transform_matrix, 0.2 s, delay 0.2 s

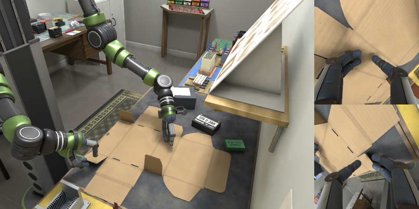R 387 -197 65, 16 41 -90, -55 -72 -42, 24, tips 0 -21 145, 12 20 147, -12 20 147. L 606 49 25, 22 -31 -93, 53 -76 38, 23, tips 0 21 146, 12 -20 146, -12 -19 146. Base. Camera 814 -631 691, -30 77 -57, 92 39 3
right matrix: 0.818 -0.554 0.157 0.387 -0.564 -0.716 0.412 -0.197 -0.116 -0.425 -0.898 0.065; gripper: 0.024; thumb: 0.000 -0.021 0.145; index: 0.012 0.020 0.147; middle: -0.012 0.020 0.147
left matrix: 0.817 0.532 0.222 0.606 0.576 -0.758 -0.306 0.049 0.005 0.378 -0.926 0.025; gripper: 0.023; thumb: 0.000 0.021 0.146; index: 0.012 -0.020 0.146; middle: -0.012 -0.019 0.146
base: 0.000 0.000 0.000

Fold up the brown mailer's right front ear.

right matrix: 0.818 -0.553 0.158 0.386 -0.562 -0.712 0.420 -0.190 -0.120 -0.433 -0.894 0.041; gripper: 0.025; thumb: 0.000 -0.021 0.146
left matrix: 0.817 0.532 0.220 0.605 0.576 -0.757 -0.308 0.048 0.002 0.378 -0.926 0.017; gripper: 0.030; thumb: 0.000 0.022 0.145; index: 0.012 -0.025 0.148; middle: -0.012 -0.027 0.148
